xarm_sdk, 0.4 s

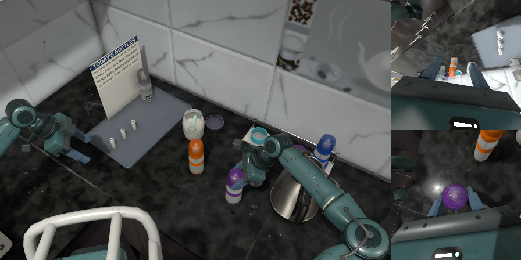R 488 -233 128, 1 49 -87, 100 -2 0, 50. L 497 220 253, 12 -49 -86, 97 24 0, 66. Base. Camera -40 -153 998, 64 5 -77, 5 -100 -2
right.set_servo_cartesian([488.0, -232.6, 128.4, -179.7, -29.5, 88.5])
right.set_gripper_position(386)
left.set_servo_cartesian([496.7, 220.1, 252.9, 179.7, 30.4, 103.5])
left.set_gripper_position(508)
base.move(0.0, 0.0, 0.0)

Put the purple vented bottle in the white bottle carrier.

right.set_servo_cartesian([525.6, -241.2, 167.3, -179.8, -29.5, 81.1])
right.set_gripper_position(327)
left.set_servo_cartesian([496.6, 220.2, 253.0, 179.7, 30.4, 103.5])
